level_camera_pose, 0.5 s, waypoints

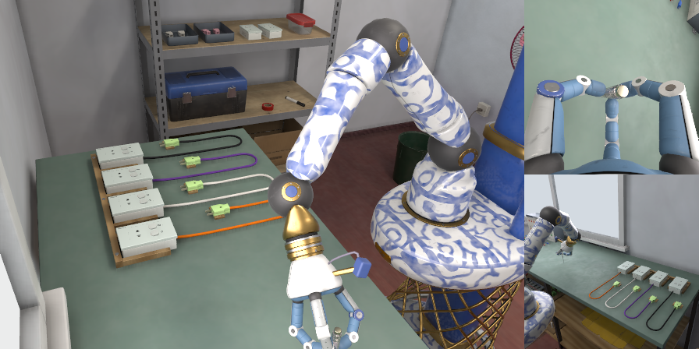R 136 594 429, 28 67 -68, -92 -3 -40, 17, tips 0 -17 132, 14 9 132, -13 8 132. Base. Camera 686, 3 54 84, 100 -5 0
R534648357528567432408497460017t500500500i500500500m500500500 B500500500

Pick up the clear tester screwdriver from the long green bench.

R534649357515590460408497460014t500502500i498499500m501499500
